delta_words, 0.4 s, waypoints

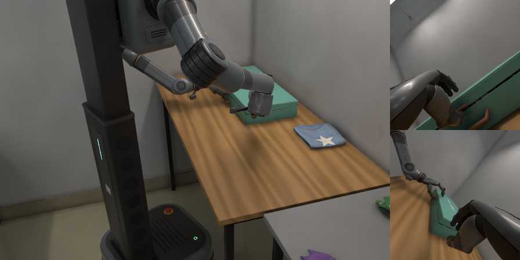R 193 616 1242, 8 87 49, 12 -50 86, 21, tips 17 28 123, 25 66 124, 6 65 125, -14 68 121. L 117 646 1560, 79 59 18, -57 81 -14, 47, tips 17 -15 123, 26 -78 125, 6 -78 124, -15 -79 121. Base. Camera 725, -3 48 88, 100 5 0

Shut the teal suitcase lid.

R right 0 open 1i500500501m500500500r500500500 L left 11 down 4 near 3 tipnear 1 tipleft 4 close 1t500499501i500500500m500499500r500500500
